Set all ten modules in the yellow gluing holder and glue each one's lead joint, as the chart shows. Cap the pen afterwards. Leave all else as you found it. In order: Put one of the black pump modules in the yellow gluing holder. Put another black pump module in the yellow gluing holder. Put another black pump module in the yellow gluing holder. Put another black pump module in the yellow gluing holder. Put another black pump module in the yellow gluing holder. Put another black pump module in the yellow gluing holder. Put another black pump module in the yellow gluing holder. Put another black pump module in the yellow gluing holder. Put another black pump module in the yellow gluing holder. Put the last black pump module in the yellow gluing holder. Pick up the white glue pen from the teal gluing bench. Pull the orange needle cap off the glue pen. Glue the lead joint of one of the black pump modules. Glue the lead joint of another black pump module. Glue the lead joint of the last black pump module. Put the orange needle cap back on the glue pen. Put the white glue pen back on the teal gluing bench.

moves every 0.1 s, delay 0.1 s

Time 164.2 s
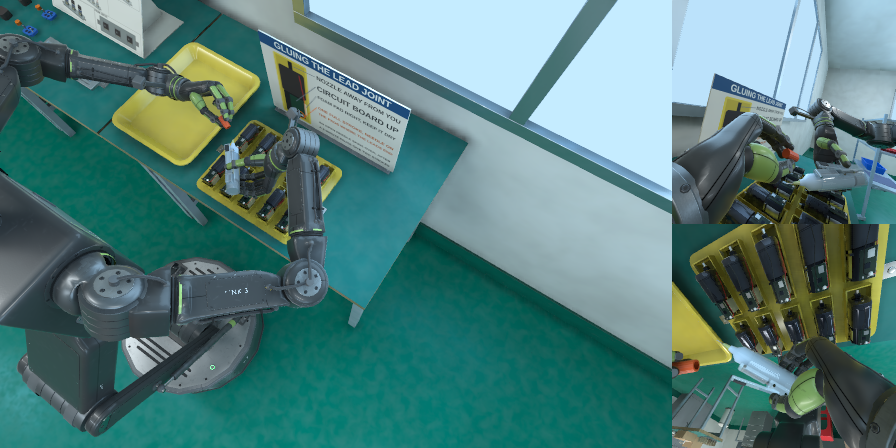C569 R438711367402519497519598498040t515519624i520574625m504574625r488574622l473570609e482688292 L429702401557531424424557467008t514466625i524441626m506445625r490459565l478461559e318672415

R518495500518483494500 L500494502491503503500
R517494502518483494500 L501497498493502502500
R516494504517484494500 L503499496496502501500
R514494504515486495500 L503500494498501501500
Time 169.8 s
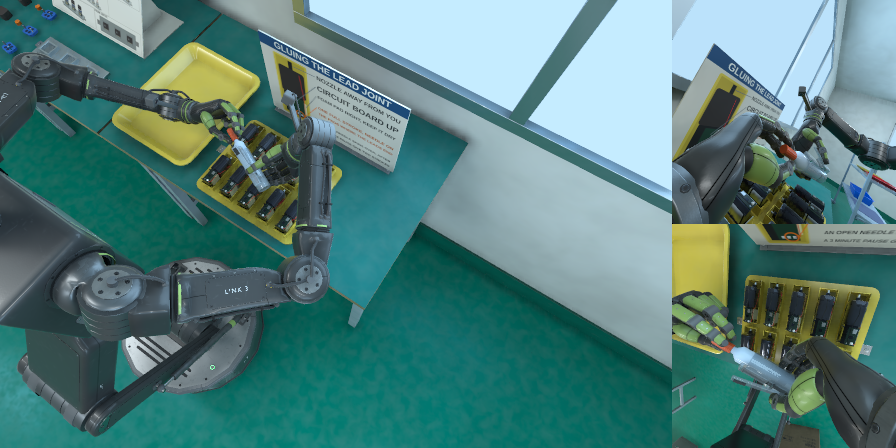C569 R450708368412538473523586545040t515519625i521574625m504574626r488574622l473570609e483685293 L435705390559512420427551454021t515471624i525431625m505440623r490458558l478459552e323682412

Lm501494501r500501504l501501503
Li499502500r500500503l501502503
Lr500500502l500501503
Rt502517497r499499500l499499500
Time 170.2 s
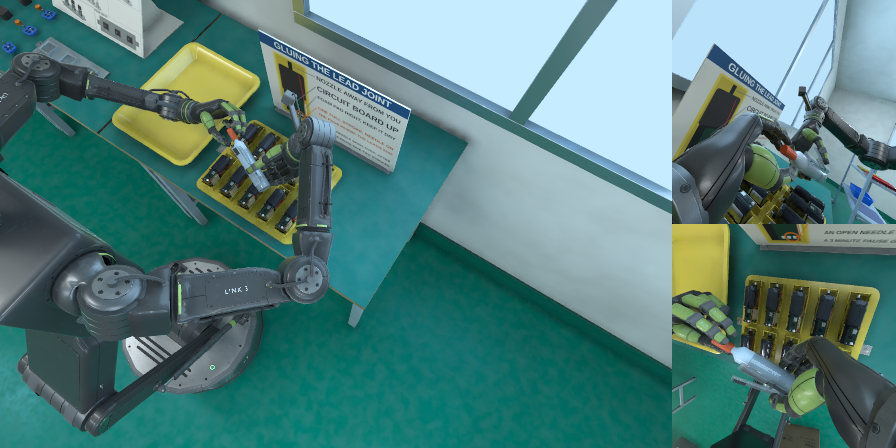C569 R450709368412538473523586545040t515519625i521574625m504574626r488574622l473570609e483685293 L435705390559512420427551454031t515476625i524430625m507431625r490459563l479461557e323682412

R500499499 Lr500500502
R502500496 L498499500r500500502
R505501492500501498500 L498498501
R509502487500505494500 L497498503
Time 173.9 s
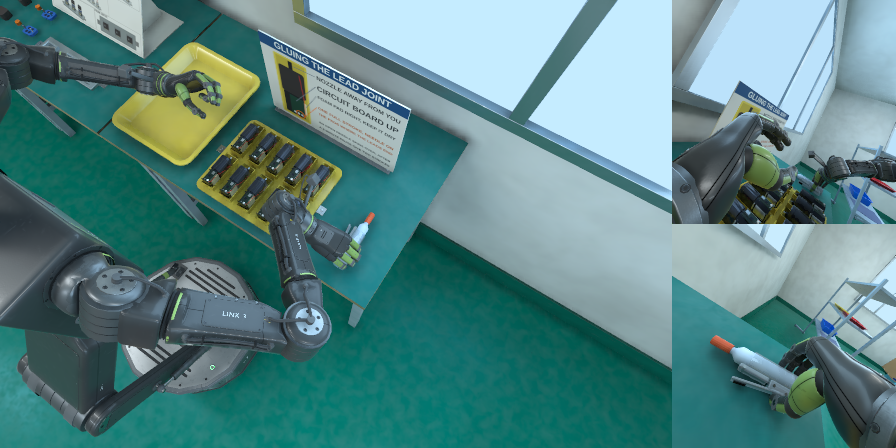C569 R505741328530595498582473449043t515517624i521575626m504576626r487576622l472571609e484685269 L421696405559512420427551454031t515476625i524431625m507431625r490459566l478461559e311674415

R499499499t500489500m500507500l500512500
R499488499t501488500i500504500m500503500
R498475499500499500500t501490500e505485497
R498464498500494500500t500499500r500500499e506478491
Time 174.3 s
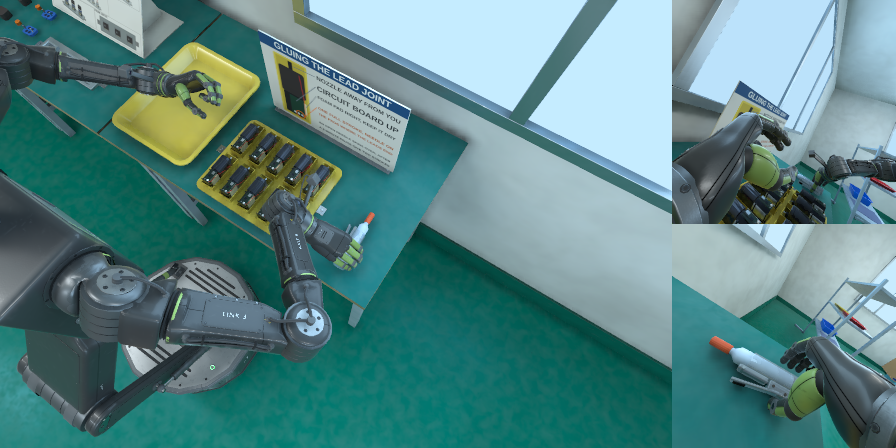C569 R505739328530595498582473449060t515509624i521584626m504584626r487584622l472585609e484684268 L421696405559512420427551454031t515476625i524431625m507431625r490459566l478461559e311674415

R498460496500489499500t500503500e504476483
R497458495500483499500t500504500e501475474
R497457494500480500500t500503500e498474468
R497465494500483500500
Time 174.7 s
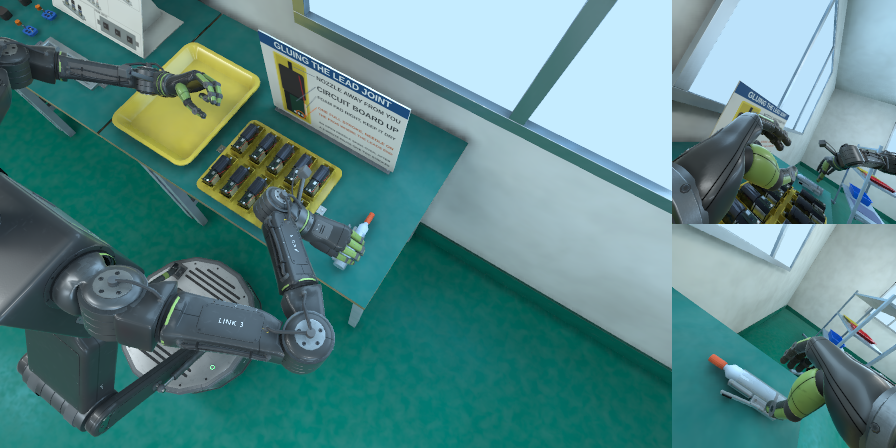C569 R505723327531595503589472463060t515509624i521584626m504583626r487584621l472585609e486674261 L421696405559512420427551454031t515476625i524431625m507431625r490459566l478461559e311674415

R498474496500488500500
R498486498500494500500
R499495499500498500500
R499499500
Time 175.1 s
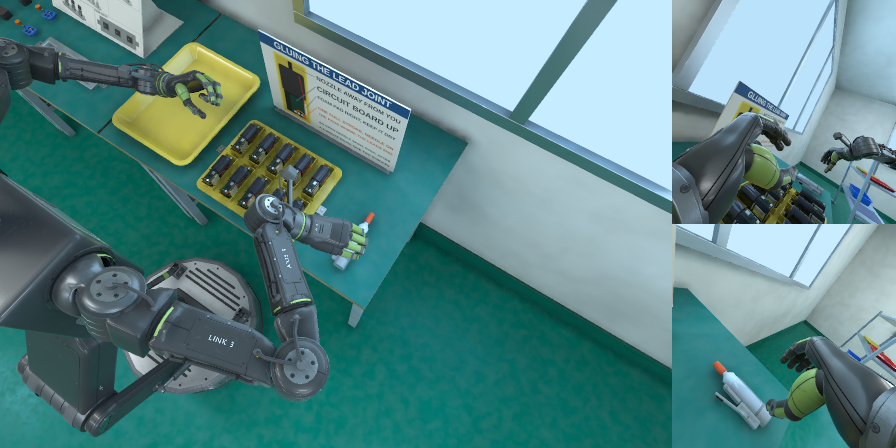C569 R504712326530595509594472480059t515510624i521584626m504583626r487584621l472585609e484667252 L421696405559512420427551454031t515476625i524431625m507431625r490459566l478461559e311674415

hold
hold
hold
hold
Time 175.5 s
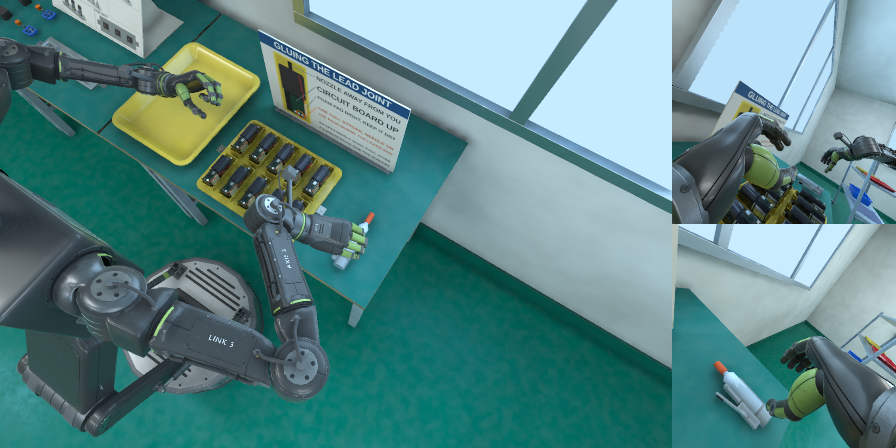C569 R504712326530595509594472481059t515510624i521584626m504583626r487584621l472585609e484667252 L421696405559512420427551454031t515476625i524431625m507431625r490459566l478461559e311674415

hold
hold
hold
hold
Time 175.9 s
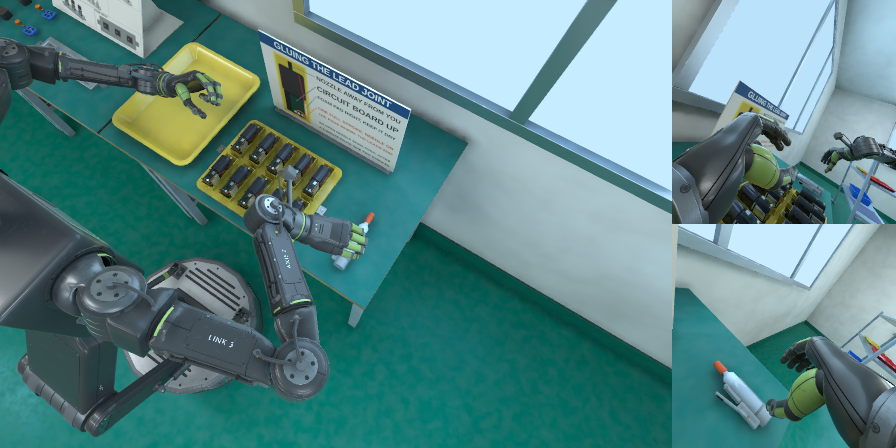C569 R504712326530595509594472481059t515510624i521584626m504583626r487584621l472585609e484667252 L421696405559512420427551454031t515476625i524431625m507431625r490459566l478461559e311674415

done
